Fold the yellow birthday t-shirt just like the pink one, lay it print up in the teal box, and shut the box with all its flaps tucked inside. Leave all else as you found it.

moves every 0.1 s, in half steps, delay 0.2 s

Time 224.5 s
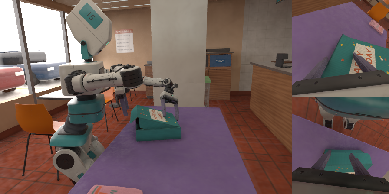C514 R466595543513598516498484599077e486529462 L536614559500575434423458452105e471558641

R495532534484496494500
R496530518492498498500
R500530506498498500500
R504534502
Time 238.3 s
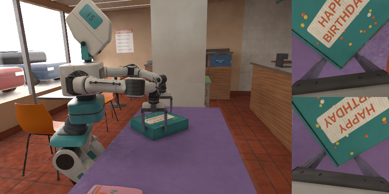C514 R507623533500600499599500485119e487542462 L526623606500600500401500514118e468543652

R474500532502526500500 L540500497498526498500
R473500534502526500500 L540500495500528498500
R477500536502526500500e508496532 L538502493500528500500
R479500538502526502500e509496534 L536502493500526500500e519498458
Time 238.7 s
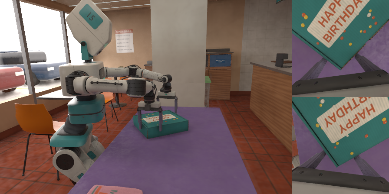C514 R500623540500600499593499462119e489543468 L536623606500600500407500538118e473544643

R481500536502524502500e506502532 L532500494500524498500
R483500534502520500500e504508524 L530500492500520498500
R486500530502516500500e504504524 L524502492500516500500
R490500526502514500500e502504518 L520502492500514500500
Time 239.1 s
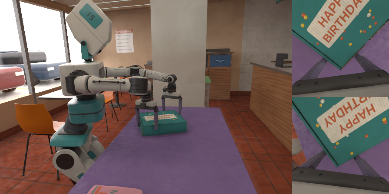C514 R496623548500600499583500444119e490543475 L544623605500600500417500556118e477544634

R492498520502510500500e502502516 L514500492498510500500
R496500514502506500500e500500508 L508500494498506500500
L502502496500504500500
hold
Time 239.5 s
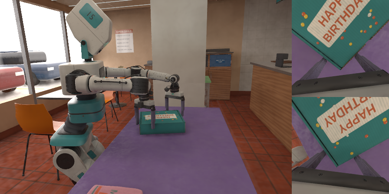C514 R493623552500600499577500436119e491543479 L548623604500600500423500564118e478545630

hold
hold
hold
hold
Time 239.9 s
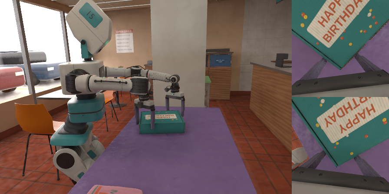C514 R493623553499600500576500435119e491543479 L549623604500600500425500566118e478544629

L502492502500498500510
L504482504
L504466504
R500500500 L502454504
L500446504
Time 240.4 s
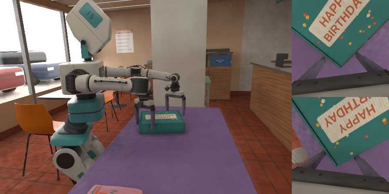C514 R493623553500600500576500435118e491543479 L549620605500600500424500565128e478544629

L500442504
R504500506502500498500 L496446510
R508500512502500496500 L490452518
R512500518504500496500 L480456532
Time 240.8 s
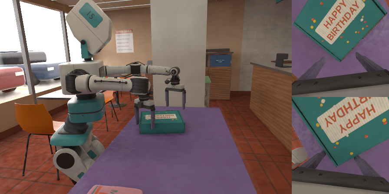C514 R494623553500600500576500435119e491543479 L549608606500600500424500565128e478538630

R516500522506500496500 L471458544
R520502526508500494500 L463460555
R524502532510500492497 L457462559
R529502538512500490500 L453464561
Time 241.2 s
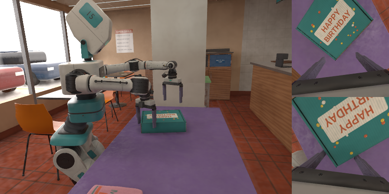C514 R497623557503600504576500435119e491543480 L544598614501600500424500565128e475532639

R533500544512500490509 L453466559
R535500545512500490500 L453470555
R535502547514500488500 L455472549
R535502545514500488500 L457474543500496502500
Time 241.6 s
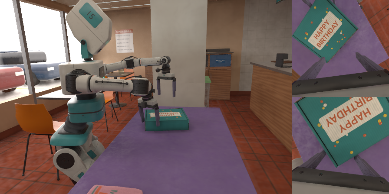C514 R503624566510599512576500435117e491545483 L534590627501600500424501565128e466528655

R537502545514500488500 L459476537500490502500
R537502547514500488500e500502518 L459478535500488502500
R535502547514500488500e498508516 L459478535500490502500
R537500547514500488500e498510518 L458478533500490502500
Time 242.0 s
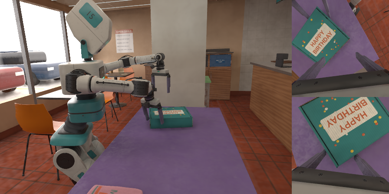C514 R512624577520595523576500435118e491547489 L523584637501600500420500560128e454526666

R537502545514500488500 L456480531500488500500
R535502545514500488500 L456482533500488500500
R535502545514500490500 L456480533500490502500
R535500547514498490500 L454482529498490502500
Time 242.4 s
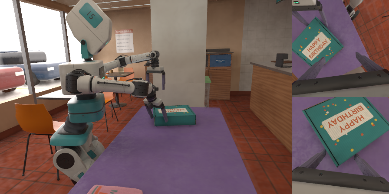C514 R519624587527591531576500435118e491549492 L515580644501600500416501554128e447526672

R537502547514500488500 L454482529500490502500
R535502547514500488500 L454484529500490502500
R535502545514500488500 L454486527500488502500
R537502547514500488500 L452488525500488500500
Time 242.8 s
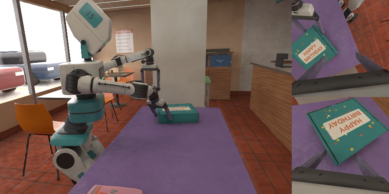C514 R527625597535585540576500435118e489553497 L504576650500600500412500547128e438526677

R537502547514500488500 L450490523500490500500
R537502547514500488500 L450492521500490502500
R537500547514500488500e488512532 L454494519500490502500
R535500545514500490500e486512532 L472498510
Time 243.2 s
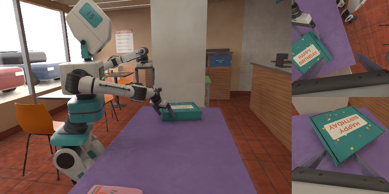C514 R536625609542576550576500435118e487558505 L492573656500600500408500539128e425528683

R533500542514500490500e487514534
R529502538512500490500
R524502532510500492500
R520500528508500494500
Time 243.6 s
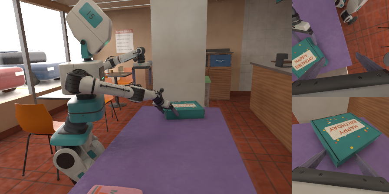C514 R543625618548567557576500435118e484561513 L489572658500600500407500536128e422529684

R516500522506500494500
R512500516504500496500
R508500512504500498500
R504500506502500498500
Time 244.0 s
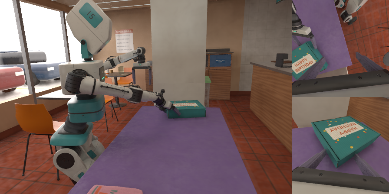C514 R547626623550563559576500435118e481562517 L489573658500600500407500537128e422529684

hold
hold
hold
R494498492500500500510
R488496484
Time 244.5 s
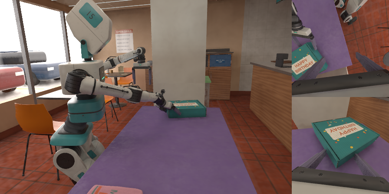C514 R548625624551562560576500435118e480563519 L489573658500600500407500537128e422529684

R484492478
R480488476
R476480472496500504500
R472472468492500506500
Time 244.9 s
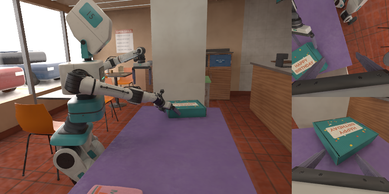C514 R545624621551562560576500435128e483563514 L489573658500600500407500537128e422529683

R467462464492500508500
R465452463492500508500e521456460
R463446459490500508500
R461446457490500508500
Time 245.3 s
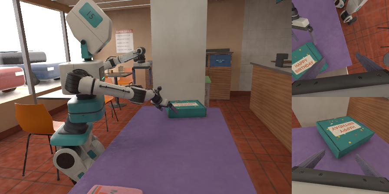C514 R539618614549566557576500435128e487559504 L489573658500600500407500537128e422529684

R463450455490500508500
R463458453490500508500
R465464451490500510500
R467470449488500510500
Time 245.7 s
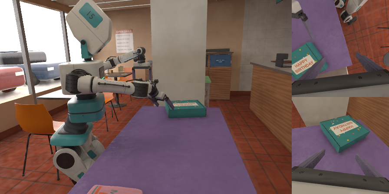C514 R530605603545572552576499435128e491548492 L489573658500600500407500537128e422529683

R467472449488498510500e504460468
R467472447488498510500 Le498496500
R467472445488500510500
R467472443488500510500
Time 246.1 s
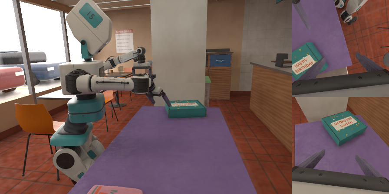C514 R522598591540579546576500435128e491540484 L489573658500600500407500537128e422529683

R467478440488500510500
R467474441488500510500
R467476439488500510500
R467478437488500510500
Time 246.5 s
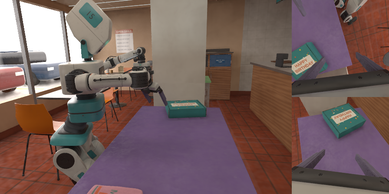C514 R516593580535584540576499435128e491535478 L489573658500600500407500537128e422528683

R469480434490500510500
R469480432490500510500
R467482431488500510500
R467484429488500510500
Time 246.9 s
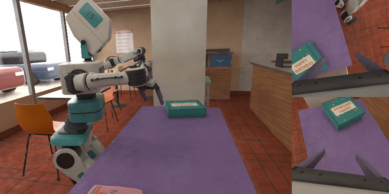C514 R509587566529589534576500435128e488531468 L489573658500600500407500537128e422528683

R469486426488500510500
R471488426488500512500
R471490424488500512500e473484450
R471492428488500510500e473486452
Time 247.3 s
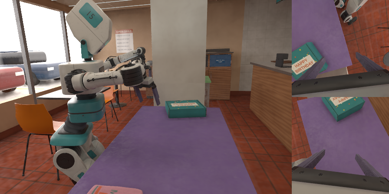C514 R501583548522594526576500435128e483528455 L489573658500600500407500537128e422528683

R481496454
hold
R500502500
hold
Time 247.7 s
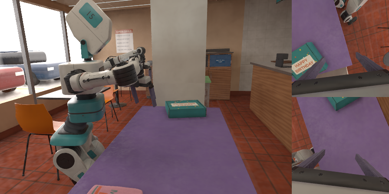C514 R496582536517596520576500435128e479526448 L489572658500600500407500537128e422528683

hold
hold
hold
hold
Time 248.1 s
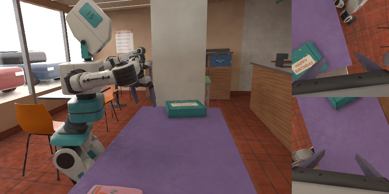C514 R496582536517597520576500435128e479526448 L489573658500600500407500537128e422528683

hold
hold
hold
hold
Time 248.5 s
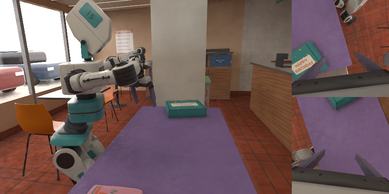C514 R496582536517597520576500435128e479526448 L489573658500600500407500537128e422528683

hold
hold
hold
hold
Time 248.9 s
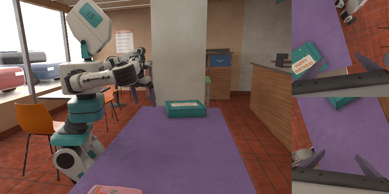C514 R496582536517597520576500435128e479526448 L489573658500600500407500537128e422528683

done
